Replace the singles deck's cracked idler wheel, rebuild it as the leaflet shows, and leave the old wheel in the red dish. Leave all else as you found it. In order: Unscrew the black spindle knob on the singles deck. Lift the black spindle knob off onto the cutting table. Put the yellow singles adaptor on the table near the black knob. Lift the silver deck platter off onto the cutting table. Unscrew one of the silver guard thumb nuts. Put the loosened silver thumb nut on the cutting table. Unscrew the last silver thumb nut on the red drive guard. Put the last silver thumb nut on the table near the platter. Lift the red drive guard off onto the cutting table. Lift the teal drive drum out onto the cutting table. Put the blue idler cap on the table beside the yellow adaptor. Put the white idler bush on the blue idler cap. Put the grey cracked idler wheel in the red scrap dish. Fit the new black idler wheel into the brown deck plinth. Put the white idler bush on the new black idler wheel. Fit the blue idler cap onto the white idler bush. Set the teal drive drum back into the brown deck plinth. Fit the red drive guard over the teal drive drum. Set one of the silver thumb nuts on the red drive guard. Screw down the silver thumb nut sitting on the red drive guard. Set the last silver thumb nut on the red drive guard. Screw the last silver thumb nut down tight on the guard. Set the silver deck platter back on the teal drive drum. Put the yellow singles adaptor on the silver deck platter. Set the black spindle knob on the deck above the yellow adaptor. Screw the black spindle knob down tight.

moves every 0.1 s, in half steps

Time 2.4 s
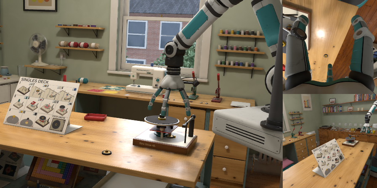C510 R539576580500600500413500451158t500410647i585472647m553573647r447573647l415472647e598449527

R503498499
B502497501
B507490504
B514481508
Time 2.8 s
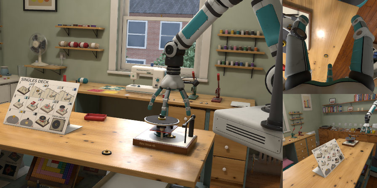C510 R539576582500600500413500450158t500410647i585472647m553573647r447573647l415472647e599449529

B520472512
B526463515
B532456518
B536452520
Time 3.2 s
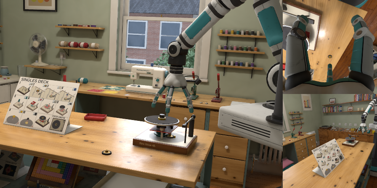C510 R544576597500600500416500446158t500410647i585472647m553573647r447573647l415472647e605449544

B538449522
B539447523
B539446523
B538448522
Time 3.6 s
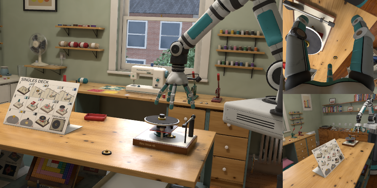C510 R548576617500600500420500440158t500410647i585472647m553573647r447573647l415472647e612449568

B535452520
B531458518
B526464515
B520472512
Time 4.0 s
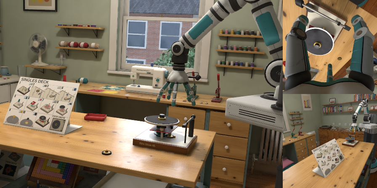C510 R550576631500600500423500437158t500410647i585472647m553573647r447573647l415472647e617449588

B513481508
B507491504
hold
hold
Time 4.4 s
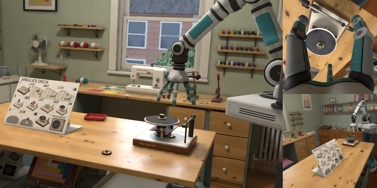C510 R551576635500600500424500436158t500410647i585472647m553573647r447573647l415472647e619449593

hold
hold
hold
hold
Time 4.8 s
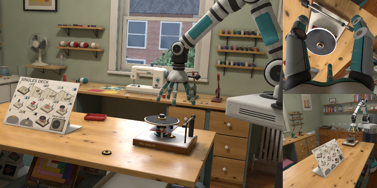C510 R551576635500600500424500436158t500410647i585472647m553573647r447573647l415472647e618449593

hold
R497492501500522500500t500501500i499500500l501500500
R490488501500548500500t500504500i496501500m498497500r502497500l504501500
R483490501502574501500t500507500i493502500m496494500r504494500l507502500
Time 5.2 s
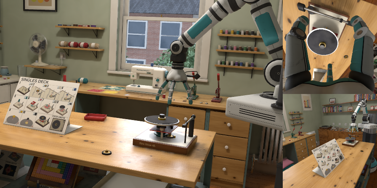C510 R549575635500600500410500455158t500413647i583473647m552571647r448571647l417473647e618450593

R480494501500590500500t500510500i491503500m494492500r506492500l509503500
R477496502499598502500t500510500i490503500m494491500r506491500l510503500
R477498502500602500500t500509500i490504500m494491500r506491500l510504500
R477500502500604500500t500506500i490504500m494491500r506491500l510504500
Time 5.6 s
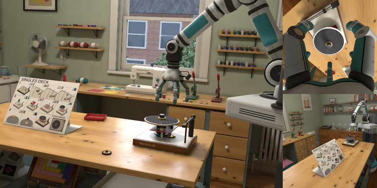C510 R543575635501600500404501527133t500425647i571477647m544560647r456560647l429477647e615451594

R477500502500604500500t500505500i490504500m493491500r507491500l510504500
R477502502502602501500t500505500i490503500m493491500r507492500l510503500
R477504502502596501500t500506500i490503500m493491500r507491500l510503500
R482508502499578502500t500508500i489503500m493491500r507491500l511503500
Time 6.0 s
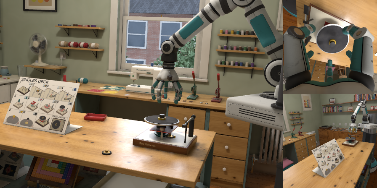C510 R538575636501600501441500580114t500431647i560481647m537551647r463551647l440481647e611453596

R490510501499556502500t500508500i489503500m493491500r506491500l511503500
R496506499502530501500t500509500i489503500m493491500r506491500l511503500
R501500498500510500500t500509500i489504500m493491500r507491500l511504500
R503498499t500509500i489504500m493490500r507490500l511504500
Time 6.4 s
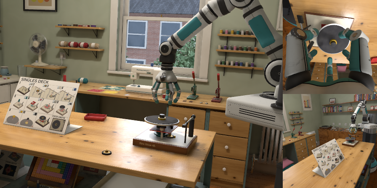C510 R536577636501600500464500593087t500443647i546485647m528539647r472539647l454485647e609454596

Rt500509500i489504500m493490500r507490500l511504500
Rt500510500i489504500m493490500r507490500l511504500
Rt500510500i488504500m493490500r507490500l512504500
Rt500511500i488504500m493490500r507490500l512504500
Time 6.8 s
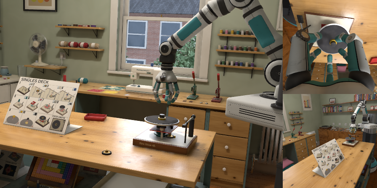C510 R536577636501600500464500593063t500453647i535489647m521529647r479529647l465489647e609455597

Rt500511499i494502499m496495499r504495499l506502499
Rt500511499i494502499m497495499r504495499l506502499
Rt500511500
Rt500504500i498500500m499498500r501499500l502500500
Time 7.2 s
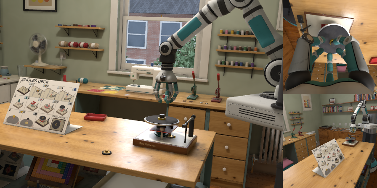C510 R536577636500600500464500593042t500468647i526492646m516522646r484522646l474492646e609455597

Rt500508497i485505494m491488494r509488494l515505494
R506496499t500501500i499500500m499500500r500499500l501500500
Rt500504501m501502501r499501501
hold
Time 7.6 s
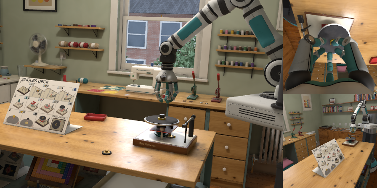C510 R537577636500600500464500593035t500472647i523492646m514520646r486520646l477492646e609454596

Rt500507497i491503496m495492496r506492496l509503496
Rt500501500i502500501m501501501r499501501l498500501
Rr499502501
R504490501502504501500m504505502
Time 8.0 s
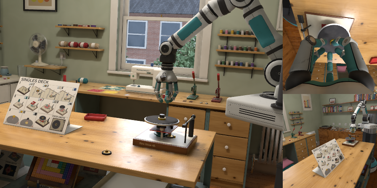C510 R537577636500600500464500593034t500474647i524493646m515520646r486520646l476493646e609454596

R503478502502514501500i503499501r498503501l497499501
R501476506502534501500
R499488512499564502500
R500500514499586502500
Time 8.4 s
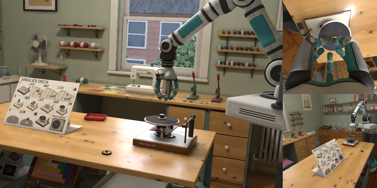C510 R536574637500600500498500600037t500473647i525492647m516521646r485521647l475492647e610454596

R501506517500598500500
R499506519500604500500
R499508519500604500500
R499510516500604500500
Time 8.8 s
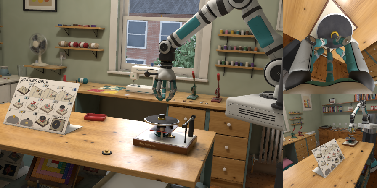C510 R535576641500600500568500574037t500473647i525492647m516521646r485521647l475492647e608455598

R499510516500604500500
R499512516500602500500
R501512517502598501500
R501518513502580501500
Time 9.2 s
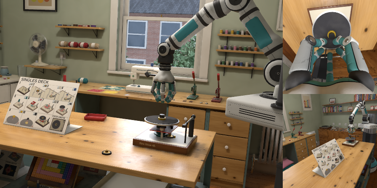C510 R535579645500600500600500509037t500473647i525492647m516521646r484521647l475492647e606457601

R502526508500550500500
R501524503500522500500
R502512501
R504500498502502501500
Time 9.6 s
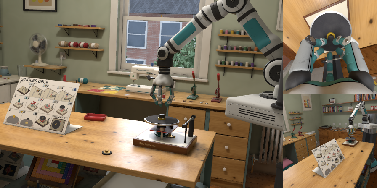C510 R534583646501600500600499493037t500473647i525492647m516521646r484521647l475492647e604459603

hold
hold
R502498501
hold
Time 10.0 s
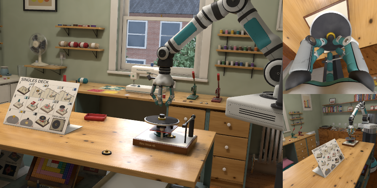C510 R534583646500600500600500493037t500473647i525492647m516521646r484521647l475492647e604459602

hold
hold
R505522503
R507548507
R507562507
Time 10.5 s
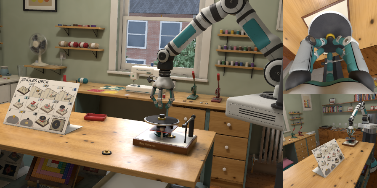C510 R535586646500600501600500493037t500473647i525492647m516521646r484521647l475492647e602461604

R504558505
R503544499
R503526499499498502500
R503510499
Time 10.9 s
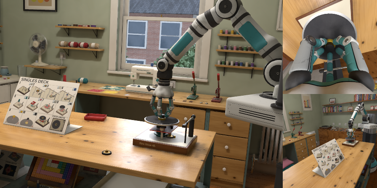C510 R535598647500600500600500493037t500473647i525492647m516521646r484521647l475492647e598466607

R504502501500500500500
hold
hold
Rt500502500i498500500m499499500r501498500l502500500
Rt500506500i495501500m497496500r503496500l505501500
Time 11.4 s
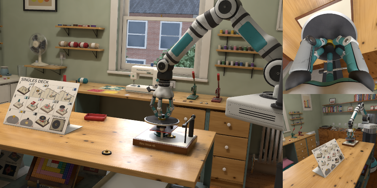C510 R535599647500600500600500493037t500474647i525492647m516521646r484521647l475492647e598466607

Rm495494500
Rt500506500i495502500m497496500r503495500l505502500
Rt500501500i495502500m497496500r503495500l505502500
Rt500503498i497501498m498498498r502497498l504501498
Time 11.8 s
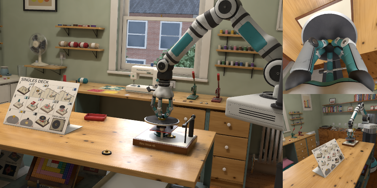C510 R535599647500600500600500493026t500479647i520494647m512516647r487517647l479493647e598466607

Rt500508496i491503495m495493496r506492495l510503495
R503498499t500512494i486504492m492489492r509488491l515505491
Rt500513494i486505492m491488492r509487491l516505491
Rt500510495i489504494m493491494r507489493l513504492
Rt500508496i492503496m495493496r505491495l511503494
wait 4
R503494499
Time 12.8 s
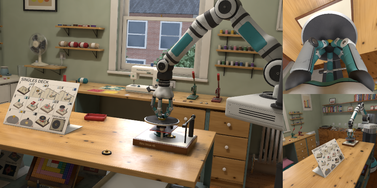C510 R535599647500600500600500493023t500480646i518494646m511515646r489516646l481494646e598466607

hold
hold
R503494499500456500500i491502495
R503494499500410500500
R503494499500392500500t500510495i490502494m494491494r506489493l513504493
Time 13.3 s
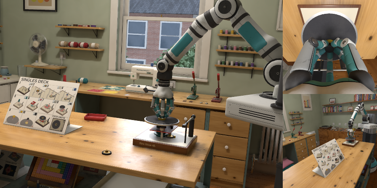C510 R535599647501600500594499535023t500480647i518494646m511515646r489516646l481494646e598466607

R504494498499392502500t500511494i488503493m493490493r507488492l514504492
R504494498499392502500t500512494i487504493m492489493r508487492l516505491
R506494499500392500500r507487492
R506494499500392500500
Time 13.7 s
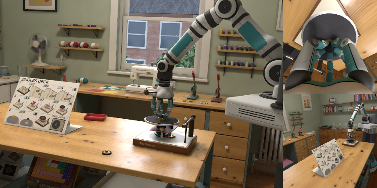C510 R535599647500600500540500592023t500480646i518494646m511515645r489516646l481494646e598466607

R506494499500392500500
R506494499500392500500
R506494499500394500500
R504494501500396500500
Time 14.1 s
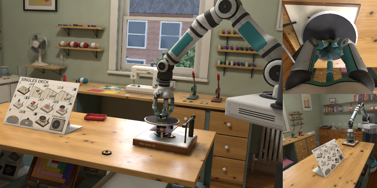C510 R535599647499600500463500593023t500480646i518494646m511515646r489516646l481494646e598466607

R504494501501398498500
R504494501501396498500
R504494501500396500500
R504494501500396500500
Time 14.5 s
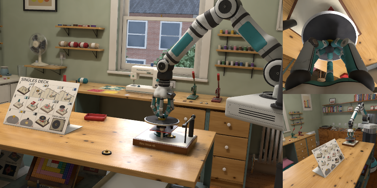C510 R535599647500600500409500541023t500480646i518495646m511515646r489516646l481494646e598466607

R504494501500398500500
R504494501500398500500
R503494502500396500500
R503494502500396500500
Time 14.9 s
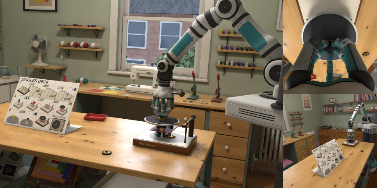C510 R535599647500600500406500466023t500480646i518495646m511515646r489516646l481494646e598466607

R503494502500396500500i487502493r506486492l516504491
R503494502502396501500
R503494502502396501500
R503494502502396501500
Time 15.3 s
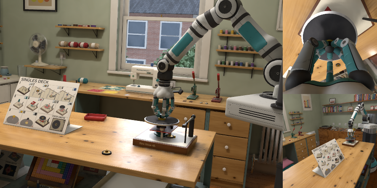C510 R535599647500600500456500410023t500480646i518494646m511515645r488516646l481493646e598466607

R503494502500394500500
R502494501500392500500
R502494501502392501500
R502494501502400501500
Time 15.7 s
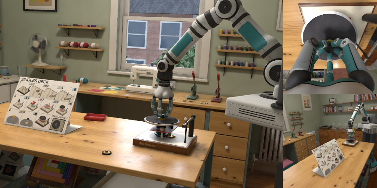C510 R535599647500600500533500406023t500480646i518494645m511515645r488516646l481493646e598466607

R502494501500436500500
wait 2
R503494499
Rt500509495i491502495m495491494r505489494l512504493
Rt500503498i497501498m498497498r502496498l504502498
Rt500499500i501500500m500501500r500501500l499500500
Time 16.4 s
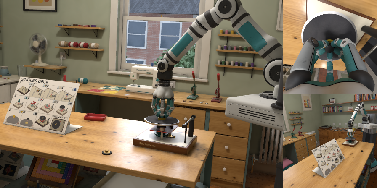C510 R535599647501600500550499413024t500480646i518494646m511515645r488516646l480493646e598466607

hold
Rt500499500m500501500r499500500
Ri501500500m501500500r499500500l500499500
Rt500498500i502499500m501501500r498501500l498499500
Rr498501499l498499499
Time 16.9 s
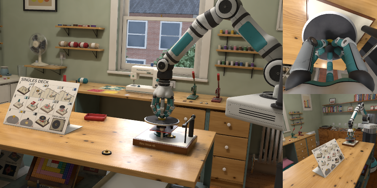C510 R535598647500600500550500413028t500478647i520494646m512517646r487518647l479493647e598466607

Rr499501500
Rt500499500m501501500
R503498499500506500500i501499500l500500501
R503498499500544500500t500499500i502499500m501502500l500500501
R503498499500584500500
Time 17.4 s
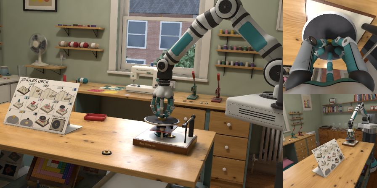C510 R535598647501600500538500408031t500476647i522493646m513519646r486519647l477492647e598466607

R503498499500604500500i501500501
R503498499502608501500
R503498499502608501500m501500501
R503498499500606500500
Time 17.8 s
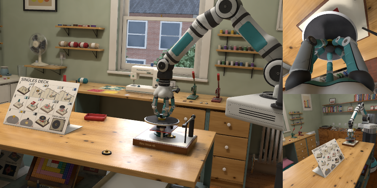C510 R535598647500600500462500408033t500476647i523493647m514520646r486519647l477492647e598466607

R503498499500604500500
R504498501500602500500
R503498499499602502500
R503498499499604502500
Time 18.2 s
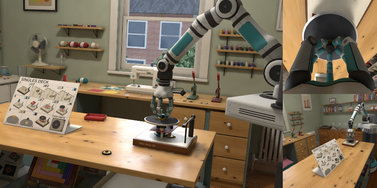C510 R535598647500600500408500460033t500476647i523493647m515520647r486519647l477492647e598466607

R503498499500604500500
R503498499500604500500
R503498499500602500500
R503496499500602500500
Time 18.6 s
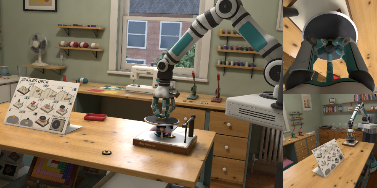C510 R535598647500600500406500535033t500476647i523493647m515520647r486519647l477492647e598466607

R503496499500604500500
R503498499500604500500
R503498499500604500500
R502498501500604500500
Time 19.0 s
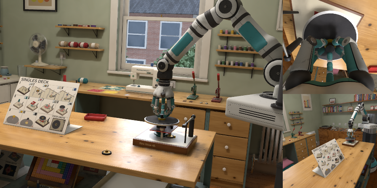C510 R535598647500600500458500591033t500476647i523493647m515520647r486519647l477492647e598466607

R502498501500604500500
R504498501500606500500
R504498501502608501500
R503498499502608501500
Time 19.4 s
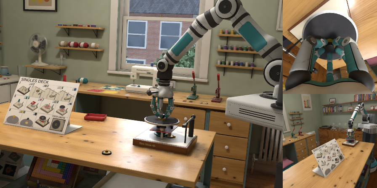C510 R535598647501600500535500594033t500476647i523493647m515520647r486519647l477492647e598466607

R503498499500608500500
R503498499500608500500
R503498499502608501500
R503498499502608501500
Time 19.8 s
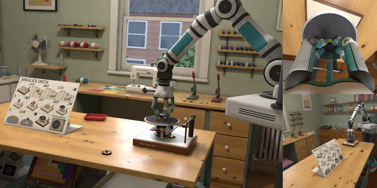C510 R535598647501600500592499540033t500476647i523493647m515520647r486519647l477492647e598466607

R503498499499600502500
R503498499499562502500
R503498499500524500500
Rr500501500
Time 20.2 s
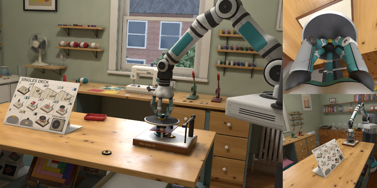C510 R535598647500600500600500493033t500476647i523493647m515520647r486519647l477492647e598466607

hold
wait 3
R503500499
hold
hold
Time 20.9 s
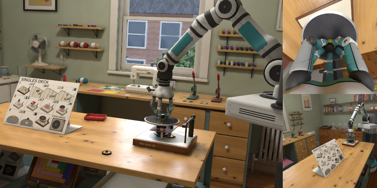C510 R535599647500600500600500493033t500476647i523493647m515520647r486520647l477492647e598466607

hold
Rt500504500i496501500m497497500r502497500l503502500
Rt500505500i495502500m496495500r503496500l505502500
Rt500505500i494502500r503496500
Rt500501500m497496500r503496500l505502500
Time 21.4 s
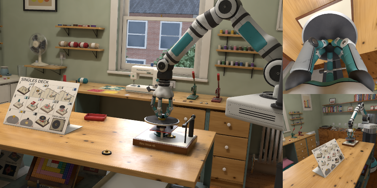C510 R535598647500600500600500493026t500479647i519494648m512517648r488517647l480494648e598466607

Rt500504498i495501497m497495497r502497498l505502497
Rt500508495i489503493m493490493r506492494l511503493
Rt500513493i483505490m489485489r509487491l516505490
hold
R504496501500476500500
